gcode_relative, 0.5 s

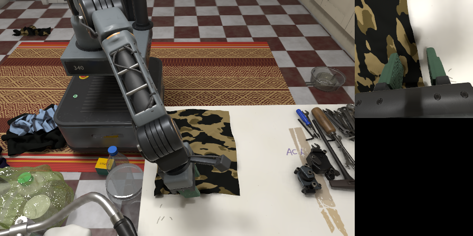R 627 340 451, 1 34 -94, 100 -4 0, 41. Camera 909 313 983, -69 -1 -73, 0 100 -1

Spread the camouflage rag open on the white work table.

G91 G1 X0.6 Y3.1 Z-3.8 A0.2 B0.1 C0.0 S28.3
